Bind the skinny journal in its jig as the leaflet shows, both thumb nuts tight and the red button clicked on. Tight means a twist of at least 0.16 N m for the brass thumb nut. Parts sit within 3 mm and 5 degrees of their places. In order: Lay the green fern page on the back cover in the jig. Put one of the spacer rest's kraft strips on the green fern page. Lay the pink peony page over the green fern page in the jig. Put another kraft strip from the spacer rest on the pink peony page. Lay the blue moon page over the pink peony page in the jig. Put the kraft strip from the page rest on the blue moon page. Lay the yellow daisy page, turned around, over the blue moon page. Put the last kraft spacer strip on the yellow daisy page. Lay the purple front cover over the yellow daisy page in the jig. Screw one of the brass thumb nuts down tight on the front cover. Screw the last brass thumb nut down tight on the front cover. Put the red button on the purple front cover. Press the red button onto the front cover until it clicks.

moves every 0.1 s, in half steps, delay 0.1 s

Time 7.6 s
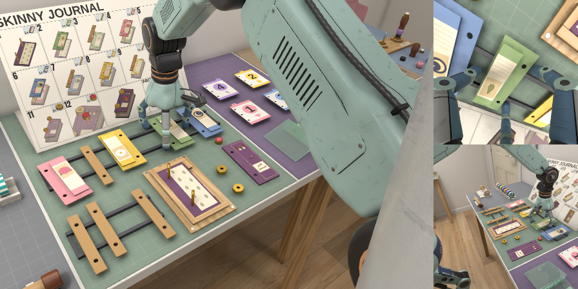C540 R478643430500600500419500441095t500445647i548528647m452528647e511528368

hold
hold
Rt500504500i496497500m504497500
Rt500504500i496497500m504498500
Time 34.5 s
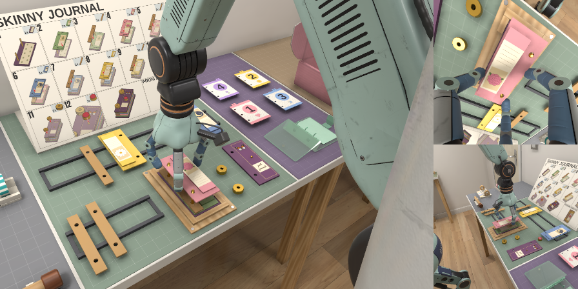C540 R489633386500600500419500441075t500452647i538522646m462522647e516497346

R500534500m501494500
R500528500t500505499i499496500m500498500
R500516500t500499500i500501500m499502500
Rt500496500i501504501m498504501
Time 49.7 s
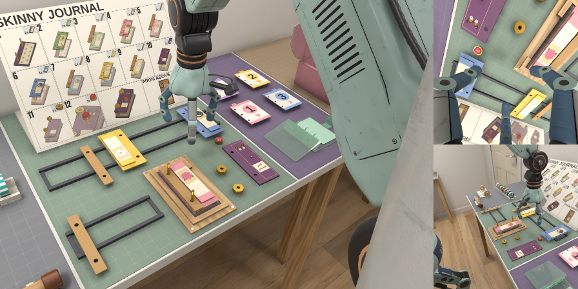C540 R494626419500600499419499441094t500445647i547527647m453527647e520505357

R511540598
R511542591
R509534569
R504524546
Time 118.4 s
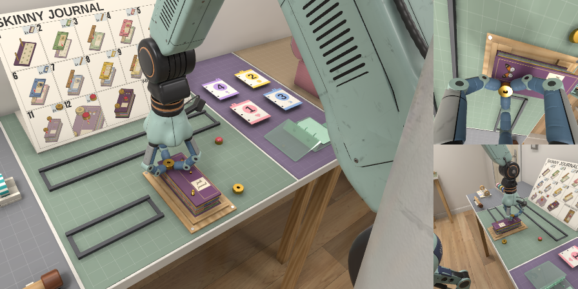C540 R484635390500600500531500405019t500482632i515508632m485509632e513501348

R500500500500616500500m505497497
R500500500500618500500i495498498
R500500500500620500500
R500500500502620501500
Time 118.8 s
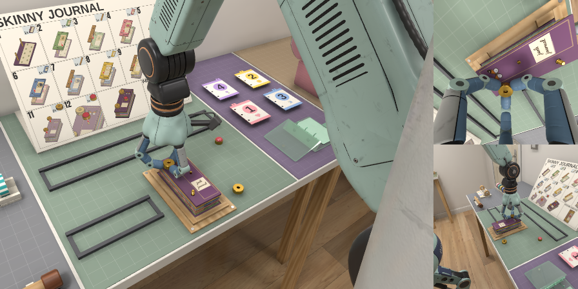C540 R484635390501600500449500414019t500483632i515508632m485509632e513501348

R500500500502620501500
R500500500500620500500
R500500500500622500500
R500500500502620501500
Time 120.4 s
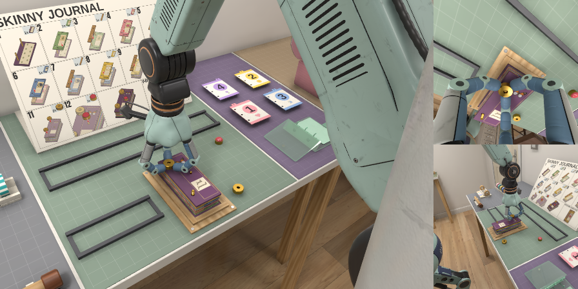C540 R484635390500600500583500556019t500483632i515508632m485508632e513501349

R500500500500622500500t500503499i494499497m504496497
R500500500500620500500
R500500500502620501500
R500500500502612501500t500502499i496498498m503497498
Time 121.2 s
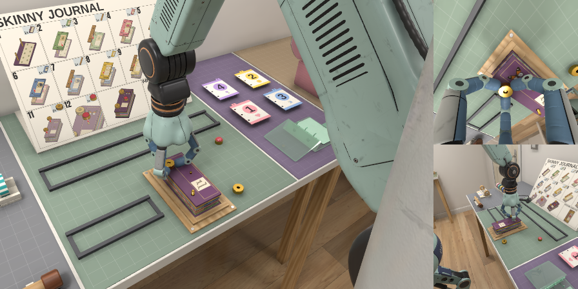C540 R484635390500600500573500432021t500481632i516509632m484509632e513501348

R500500500498450499500
R500500500498406499500
R500500500500384500500i502501500m499501500
R500500500500380500500m499501500
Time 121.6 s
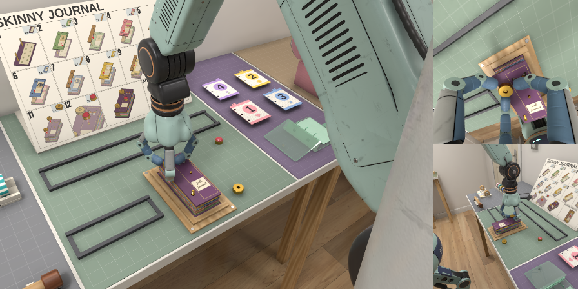C540 R484635390501600500596499473029t500477632i519511632m480511632e513501349

R500498500500380500500
R500498500500382500500
R500500500498380499500
R500500500498380499500
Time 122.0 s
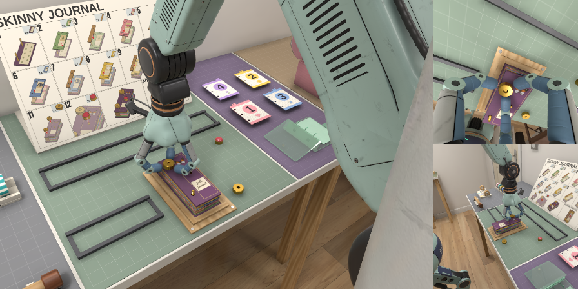C540 R484635390500600500581500559031t500477632i520512632m480511632e513501348

R500500500500380500500
R500500500500380500500
R500500500498382499500
R500498500498380499500
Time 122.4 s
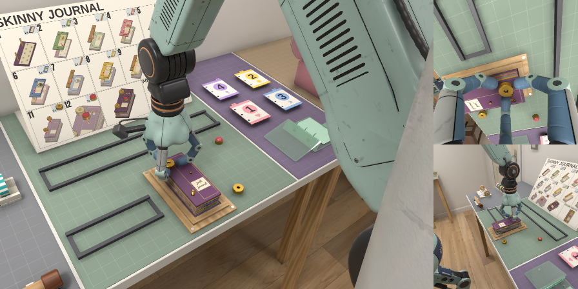C540 R484635390500600500504500600031t500477632i520512632m480511632e513501348

R500498500500380500500
R500500500500380500500
R500500500498382499500
R500500500498380499500
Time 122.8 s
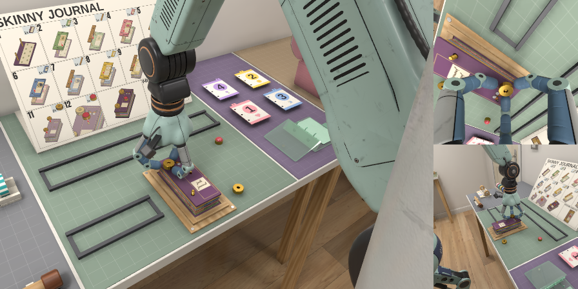C540 R484635390500600500425500566031t500477632i520512632m480511632e513501348

R500500500500380500500
R500500500500380500500
R500498500500380500500
R500498500499380497500
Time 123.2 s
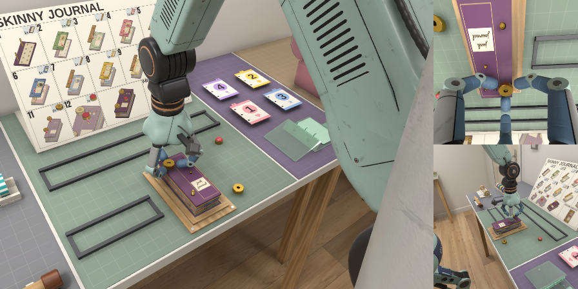C540 R484634390500600500402500482031t500477632i520512632m480511632e514501348

R500500500499380497500
R500500500500380500500
R500500500500380500500
R500498500500380500500t500505500i495497500m504498500
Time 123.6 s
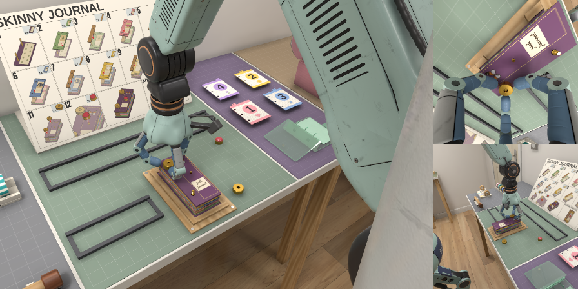C540 R484634390500600500453500411031t500477632i520512632m480511632e513501348

R500500500498382499500i492495500
R500500500498390499500t500505500i496498500m504498500
R500500500500430500500t500503500i496498500m504498500
Rt500498500i501500500m504498500
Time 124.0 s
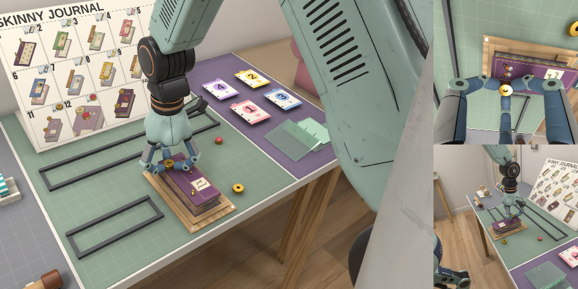C540 R484634390501600500533500406021t500482632i515509633m483510633e513501348

R500500500500496500500t500499500i500499500m501500500
Rt500501499i497497498m503499498
R500500500t500503498i495497497m503498497
hold
R500500500500502500500t500506497i491495494m508496495
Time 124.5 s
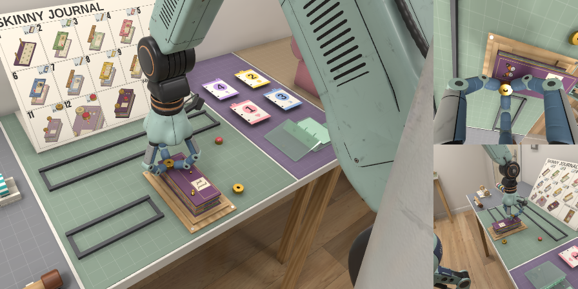C540 R484634390500600500538500407020t500481632i515509633m485508632e513501348

R500500500500510500500t500511494i485491489m515492490
R500504500500550500500t500515490i480488482m520489483
R500508500500594500500t500515490i479488482m520489483
R500510500500616500500t500516489i478488481m521488482
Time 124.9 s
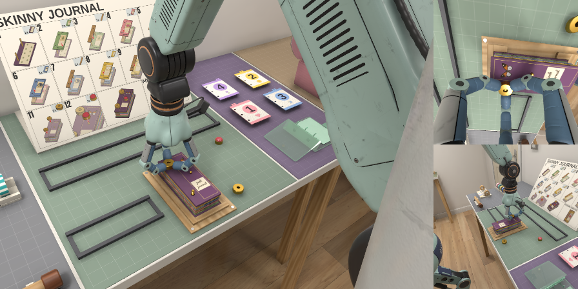C540 R484634390500600500513500401017t500483631i515508632m486509631e513501348

R500508500500620500500t500518487i475486477m523486478
R500508500500620500500t500520485i473485474m525485475
R500508500502620501500
R500508500502622501500
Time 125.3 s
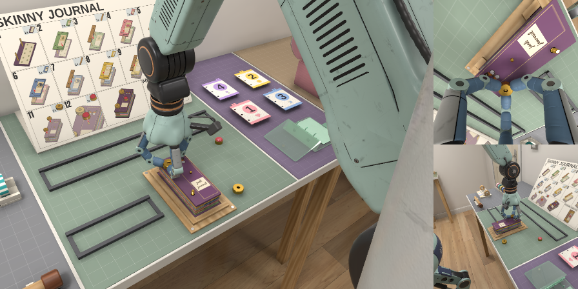C540 R484635390500600500431500427018t500483631i515508631m486509631e513501348

R500508500500620500500
R500508500500618500500
R500508500500620500500
R500508500500620500500
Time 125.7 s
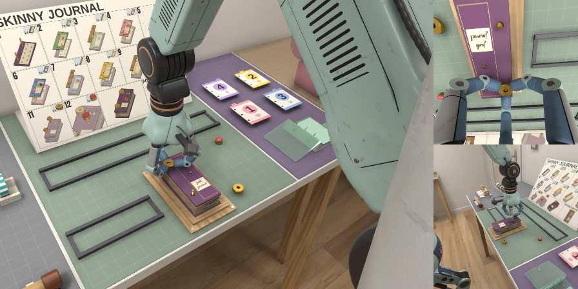C540 R484635390501600500400501508018t500483631i515508631m486509631e513501348

R500508500502620501500
R500508500502620501500
R500508500500618500500
R500508500500620500500
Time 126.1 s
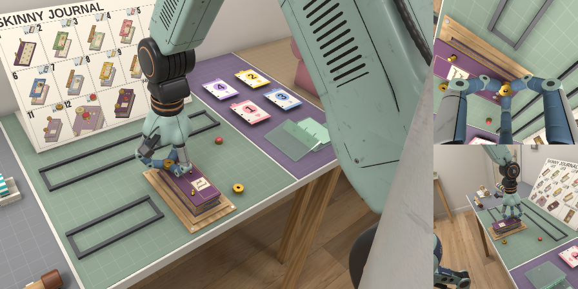C540 R484635390500600500444500583018t500483631i515508631m486509631e513501348

R500508500502620501500
R500508500502620501500
R500508500500620500500
R500508500500620500500
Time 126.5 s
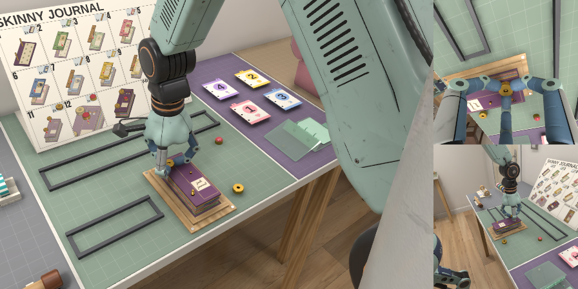C540 R484635390500600500528500596017t500483631i515508631m486509631e513501348

R500508500500620500500
R500508500500620500500i472486474m525484475
R500508500500620500500
R500506500500620500500
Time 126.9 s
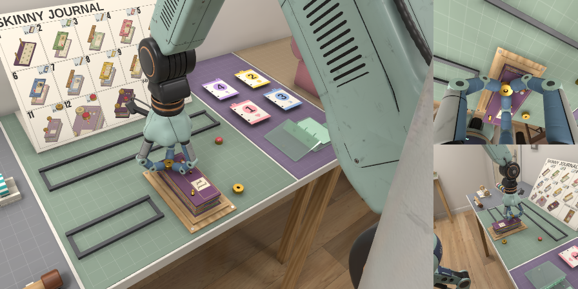C540 R484635390500600500592500538018t500483631i515508632m486509631e513501348

R500506500500616500500
R500508500500598500500
R500506500500578500500
R500506500500570500500
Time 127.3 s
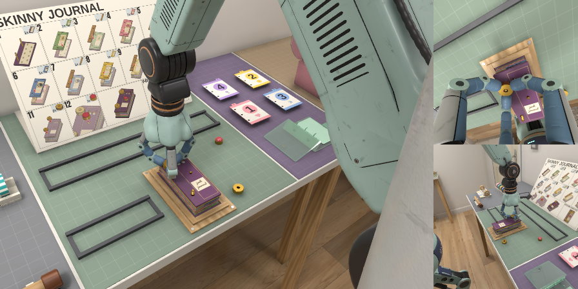C540 R484635390500600500593500463018t500483631i515508632m487509631e513501348

R500508500500564500500
R500506500500540500500
Ri470488474m523482476
hold
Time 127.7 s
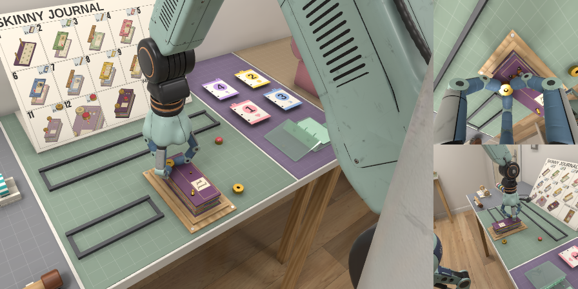C540 R484635390500600501574500433018t500483632i517507632m488511631e513501348

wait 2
R502502501t500511493i482493489m513489490
R502498501t500500499i499500500m501500500
Rt500498500i501501500m498501500
Rt500496500i504502500m496502500
R500500500500502500500t500494500i504504500m494502500
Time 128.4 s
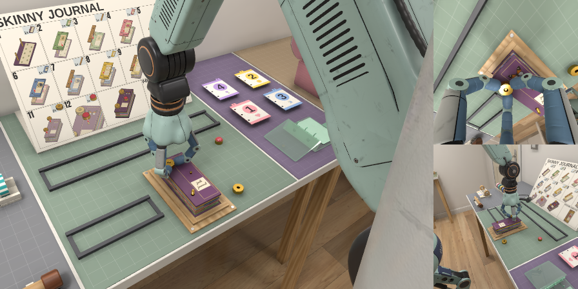C540 R484634390500600500574500433020t500482632i517507633m487511632e513501348

Ri504504500m494501500
Rt500497500i501503500m496500500
R500496500t500498500i502503500m496500500
R500478500
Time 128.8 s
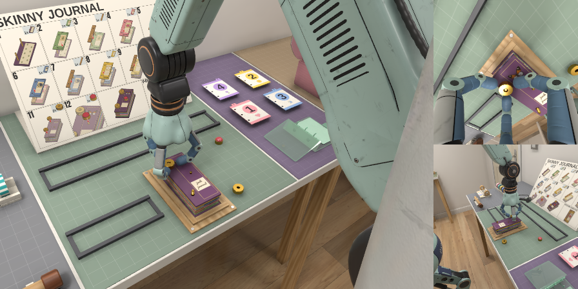C540 R484634390500600500573500432031t500476632i521511632m481513632e513501348

R503458499500494500500t500499501
R519452495500462500500t500499501
R538458494498426499500
R549476495498402499500
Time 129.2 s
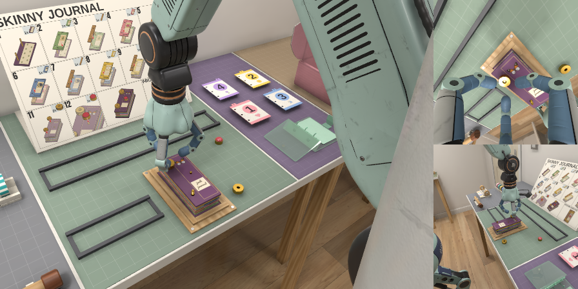C540 R485627389500600501581500441035t500475633i522513633m478513632e517496344

R554494494498392499500
R557502493498386499500
R557504493500384500500
R555510492500384500500
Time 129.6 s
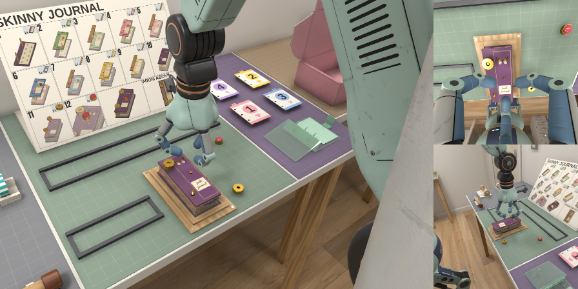C540 R497624388500600500599500515035t500474633i522513633m478513632e523492342

R555516492499386497500
R557528493499384497500
R556540495498386499500
R554550494498388499500
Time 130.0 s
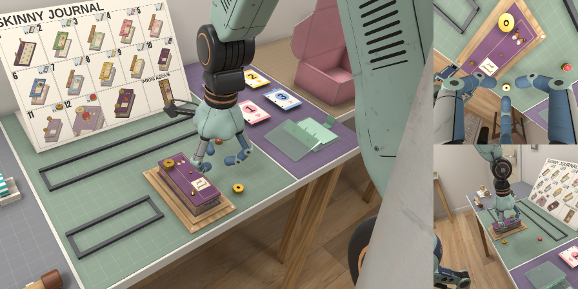C540 R509628386501600500552499585035t500474633i522513633m478513632e527491343

R551554494500394500500
R541544493500416500500
R528528495500442500500
R513514498500470500500
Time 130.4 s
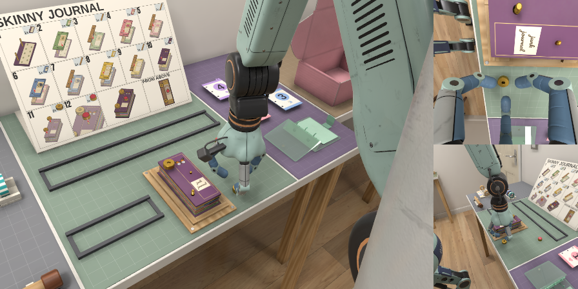C540 R520638385500600500480500598035t500474633i522513633m478513632e529496351

hold
hold
hold
R499514502
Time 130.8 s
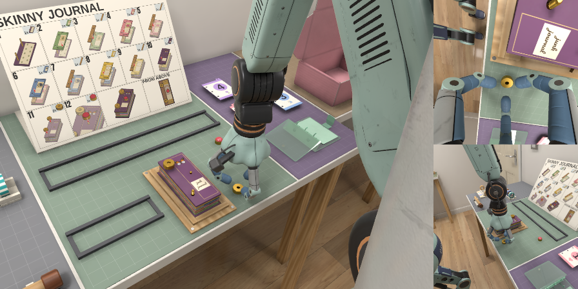C540 R522640385500600500467500595035t500474633i522513633m478513632e529497352

R497528505
R498530503
R499522502
R500512500
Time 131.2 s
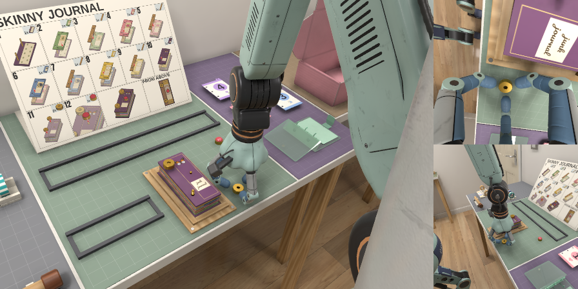C540 R521644386500600500467500595035t500474633i522513633m478513632e528500355

hold
hold
Rt500507500i495497500m505497500
Rt500502500i498499500m501499500
Rt500503498i496498498m503498498
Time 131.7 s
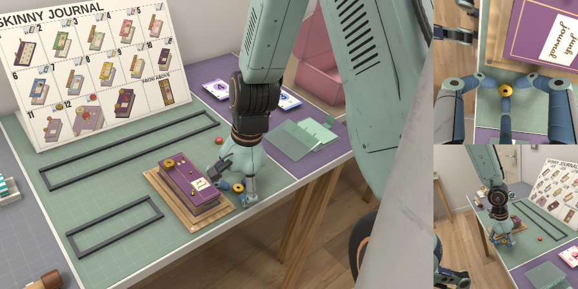C540 R521646386500600500468500595033t500476633i522512633m479512632e528501356

Rt500503500i496498500m504498500
Rm503498501
Ri497498501m503498501
Rt500504500i496498500m504498500
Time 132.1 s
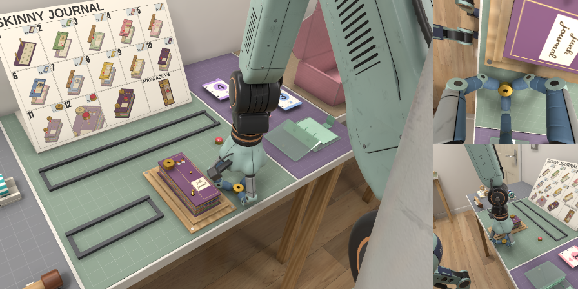C540 R521646386500600500468500595023t500480632i517510632m483510632e528501356

Rt500499500i496498500m504498500
Rt500501499i498499499m502499499
Rt500501498i497498497m502499498
hold
Ri498499498
